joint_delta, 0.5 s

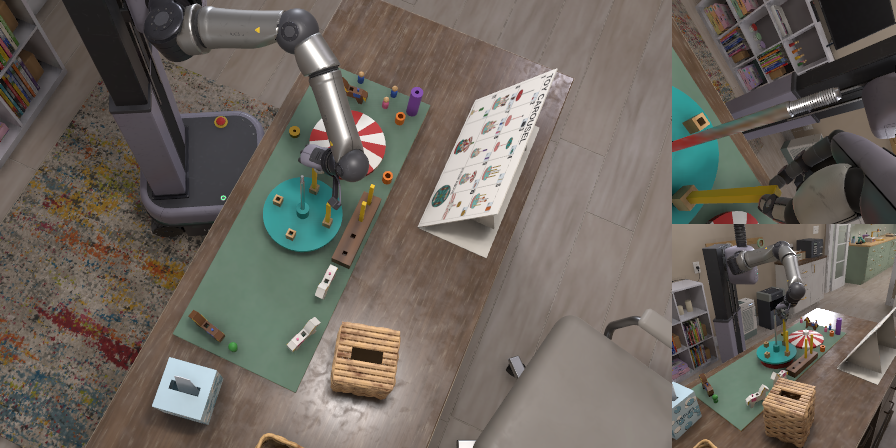R joints 110 10 -58 78 44 -101 135, 358 -396 202, 10 24 -97, -85 52 4, 0, tips 13 30 104, 13 49 105, 6 37 56, -8 35 50. Torso joints 819. Base. Camera 295 -1092 1671, 6 35 -93, 100 -8 4

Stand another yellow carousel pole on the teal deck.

R484507512493508513503499t501506499i501494498m500500500r500499499 B500500500
